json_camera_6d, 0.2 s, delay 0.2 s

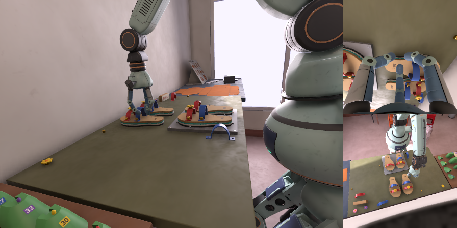R -106 -14 675, 9 95 29, -74 -13 66, 25, tips 0 -20 147, 18 10 147, -18 10 147. Base. Camera 254, -8 -95 -29
{"arm": {"position": [-0.106, -0.014, 0.675], "rotation": [-0.671, 0.275, -0.689, -0.736, -0.134, 0.663], "gripper": 0.025, "thumb": [0.000, -0.020, 0.147], "index": [0.018, 0.010, 0.147], "middle": [-0.018, 0.010, 0.147]}, "base": [0.000, 0.000, 0.000]}

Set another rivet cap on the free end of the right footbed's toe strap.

{"arm": {"position": [-0.212, 0.022, 0.680], "rotation": [-0.340, 0.301, -0.891, -0.937, -0.028, 0.348], "gripper": 0.024, "thumb": [0.000, -0.020, 0.147], "index": [0.017, 0.010, 0.146], "middle": [-0.017, 0.010, 0.147]}, "base": [0.000, 0.000, 0.000]}
